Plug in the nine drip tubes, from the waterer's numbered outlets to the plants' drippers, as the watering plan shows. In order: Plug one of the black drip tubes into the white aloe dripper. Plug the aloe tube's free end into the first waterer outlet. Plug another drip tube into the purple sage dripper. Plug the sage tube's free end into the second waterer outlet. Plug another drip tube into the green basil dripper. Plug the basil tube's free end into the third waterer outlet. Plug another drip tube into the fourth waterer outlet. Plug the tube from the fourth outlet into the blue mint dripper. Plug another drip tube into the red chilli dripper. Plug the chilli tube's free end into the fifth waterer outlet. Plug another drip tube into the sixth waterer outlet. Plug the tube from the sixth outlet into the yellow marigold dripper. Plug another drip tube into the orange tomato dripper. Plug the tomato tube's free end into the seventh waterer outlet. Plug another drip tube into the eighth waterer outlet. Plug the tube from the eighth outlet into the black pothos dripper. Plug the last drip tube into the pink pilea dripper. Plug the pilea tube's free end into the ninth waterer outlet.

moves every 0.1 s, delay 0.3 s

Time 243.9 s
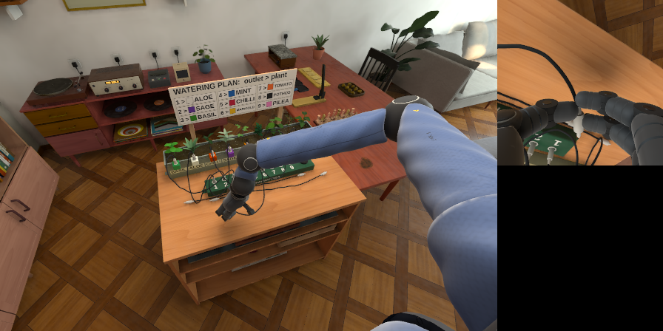C546 R482705380478595522422496437000t500486658i515504660m485513660e602585370

R499499499490550511500
R499500498489550511500e506519491
R499499499489549511500
R499498499490549511500
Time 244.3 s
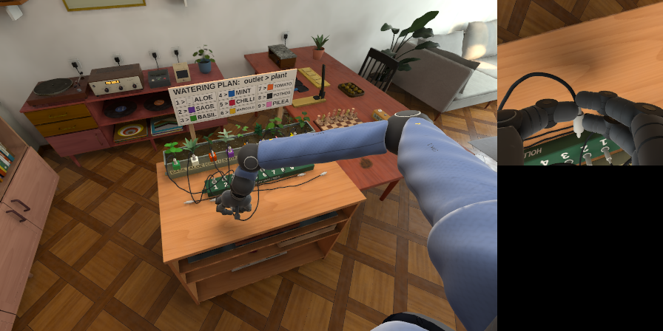C546 R482705380478595521403476507000t500486658i515504660m485513660e605593367

R499499498490549511500e505517491
R499499498489549511500
R498499499489548511500
R499499499491546511500e505517490
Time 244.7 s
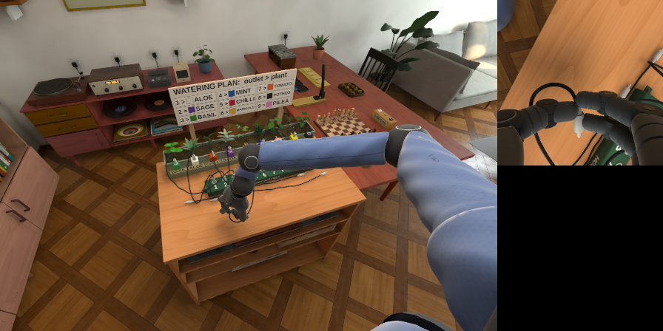C546 R482705380478595522438469572000t500486658i515504660m485513660e607601363

R505495502497534512500
R513491507504519513500
R526484515509512513500
R535480522510511514500e567496460
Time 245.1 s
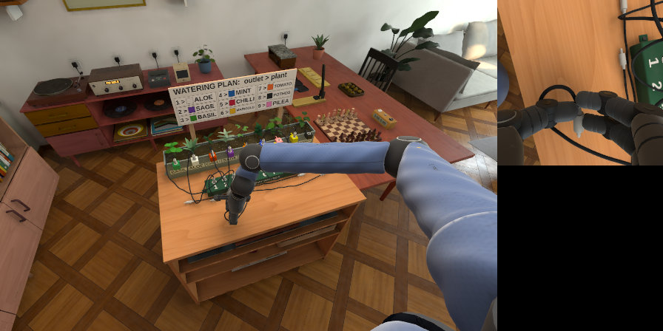C546 R482705380477595523503477597000t500486658i515504660m485513660e608608359

R539480528509510515500e569493455
R540483531509509515500e565493452
R539490534509509516500e558495451
R539495536509509516500
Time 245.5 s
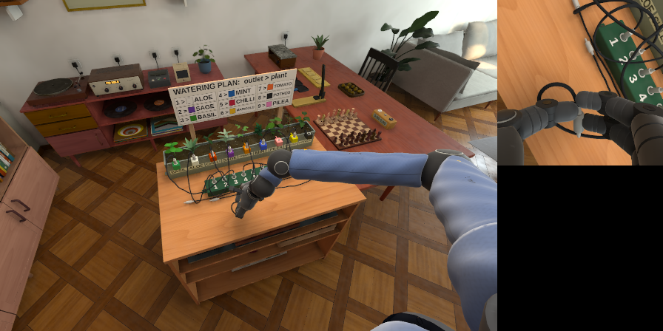C546 R493698389466586538527470592000t500486658i515504660m485513660e629610348

R538499538509509517500
R538502539509508517500
R537506539509508518500e523504468
R536507540509507518500
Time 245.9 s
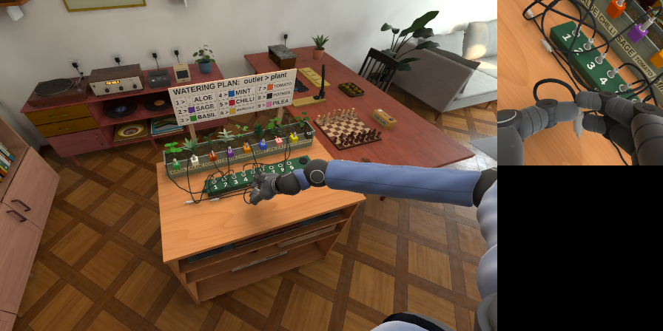C546 R509695404455573552546469583000t500486658i515504660m485513660e651607330

R535509541508507518500
R533509542508507518500
R530509543508506518500
R525509545508505518500e487524498
